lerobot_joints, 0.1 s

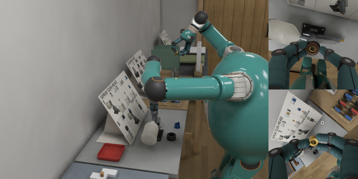R joints 111 77 -43 135 105 -96 -137, 342 -146 383, 54 16 -83, -55 -67 -49, 12, tips 0 -16 130, 12 13 131, -12 14 131. L joints 93 61 -66 117 -82 93 2, 395 138 171, 1 0 -100, 25 -97 0, 26, tips 0 22 145, 12 -22 147, -12 -21 147. Torso joints 475. Base. Camera 51 1270 739, 34 -86 -37, -94 -35 -5
{"right_j1.pos": 110.8, "right_j2.pos": 77.0, "right_j3.pos": -42.8, "right_j4.pos": 135.4, "right_j5.pos": 104.7, "right_j6.pos": -95.8, "right_j7.pos": -136.5, "right_grip.pos": 9, "right_thumb_x.pos": 0.0, "right_thumb_y.pos": -15.6, "right_thumb_z.pos": 129.7, "right_index_x.pos": 11.5, "right_index_y.pos": 13.3, "right_index_z.pos": 131.1, "right_middle_x.pos": -11.5, "right_middle_y.pos": 13.6, "right_middle_z.pos": 130.7, "left_j1.pos": 93.2, "left_j2.pos": 60.5, "left_j3.pos": -66.1, "left_j4.pos": 117.1, "left_j5.pos": -81.9, "left_j6.pos": 92.7, "left_j7.pos": 1.5, "left_grip.pos": 21, "left_thumb_x.pos": 0.0, "left_thumb_y.pos": 21.7, "left_thumb_z.pos": 145.1, "left_index_x.pos": 11.5, "left_index_y.pos": -21.6, "left_index_z.pos": 146.7, "left_middle_x.pos": -11.5, "left_middle_y.pos": -21.4, "left_middle_z.pos": 146.6, "t1.pos": 475.0, "forward.pos": 0.0, "left.pos": 0.0, "turn_left.pos": 0.0}

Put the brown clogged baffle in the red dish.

{"right_j1.pos": 110.8, "right_j2.pos": 77.0, "right_j3.pos": -42.8, "right_j4.pos": 135.4, "right_j5.pos": 104.7, "right_j6.pos": -95.8, "right_j7.pos": -136.5, "right_grip.pos": 0, "right_thumb_x.pos": 0.0, "right_thumb_y.pos": -10.5, "right_thumb_z.pos": 127.6, "right_index_x.pos": 11.5, "right_index_y.pos": 6.3, "right_index_z.pos": 127.1, "right_middle_x.pos": -11.5, "right_middle_y.pos": 8.6, "right_middle_z.pos": 127.8, "left_j1.pos": 93.3, "left_j2.pos": 60.5, "left_j3.pos": -66.0, "left_j4.pos": 117.1, "left_j5.pos": -81.7, "left_j6.pos": 92.8, "left_j7.pos": 1.5, "left_grip.pos": 5, "left_thumb_x.pos": 0.0, "left_thumb_y.pos": -3.3, "left_thumb_z.pos": 133.1, "left_index_x.pos": 11.5, "left_index_y.pos": -2.6, "left_index_z.pos": 138.7, "left_middle_x.pos": -11.5, "left_middle_y.pos": -2.4, "left_middle_z.pos": 138.6, "t1.pos": 475.0, "forward.pos": -0.2, "left.pos": 0.0, "turn_left.pos": 0.0}
